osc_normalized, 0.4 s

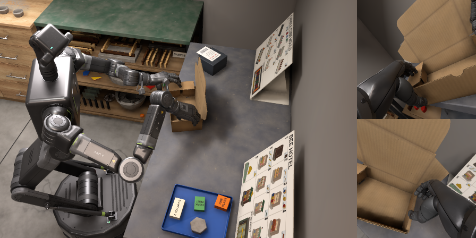R 557 -118 90, 3 25 -97, 99 -15 0, 46, tips 16 16 125, 21 77 125, 4 77 125, -12 77 121, -27 80 109. L 525 100 64, 53 -1 -85, -84 -13 -52, 75, tips 15 1 124, 21 -90 125, 4 -88 124, -12 -95 122, -28 -95 107. Base. Camera 369 -1134 1250, 10 66 -75, 99 -17 -2

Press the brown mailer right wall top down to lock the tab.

[-0.003, 0.000, 0.002, 0.000, 0.000, 0.000, 0.04, 0.000, 0.000, 0.000, 0.000, 0.000, 0.000, 0.000, 0.000, 0.000, 0.000, 0.000, 0.000, 0.000, 0.000, 0.000, -0.028, 0.003, 0.076, 0.000, 0.000, 0.000, -0.61, 0.000, 0.000, 0.000, -0.001, -0.018, 0.001, 0.005, -0.024, 0.006, 0.000, 0.000, 0.000, 0.000, 0.000, 0.000, 0.000, 0.000, 0.000]
